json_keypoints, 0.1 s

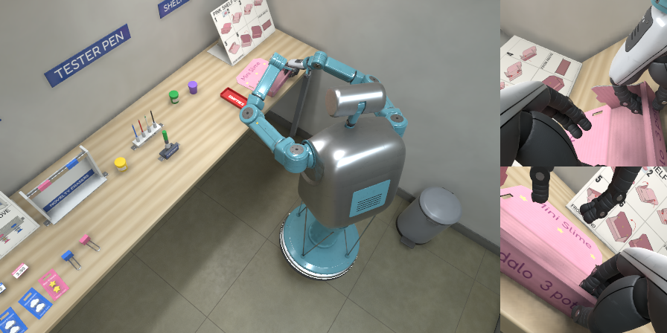R 725 -40 845, 14 8 -99, 87 47 16, 5, tips 15 48 121, 22 66 125, 3 69 126. L 721 62 914, 16 -6 -98, -92 35 -17, 46, tips 16 -16 124, 21 -77 126, 4 -77 126. Base. Camera -481 756 2143, 48 -24 -84, -37 -93 5
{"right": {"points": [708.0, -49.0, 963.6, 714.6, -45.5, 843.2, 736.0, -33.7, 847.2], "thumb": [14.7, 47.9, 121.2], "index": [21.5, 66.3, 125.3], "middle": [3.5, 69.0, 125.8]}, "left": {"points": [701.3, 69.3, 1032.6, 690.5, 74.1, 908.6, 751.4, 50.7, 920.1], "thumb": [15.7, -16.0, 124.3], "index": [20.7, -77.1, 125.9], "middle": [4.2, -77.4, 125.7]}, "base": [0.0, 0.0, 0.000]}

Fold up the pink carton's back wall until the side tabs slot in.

{"right": {"points": [707.9, -49.6, 962.8, 715.5, -44.9, 842.7, 733.1, -36.0, 845.8], "thumb": [16.1, 59.5, 115.8], "index": [21.1, 58.4, 123.4], "middle": [3.6, 64.2, 124.4]}, "left": {"points": [719.6, 77.5, 1042.2, 710.2, 80.2, 918.1, 773.9, 67.2, 930.7], "thumb": [15.6, -16.3, 124.2], "index": [20.8, -77.6, 125.8], "middle": [4.2, -77.3, 125.7]}}
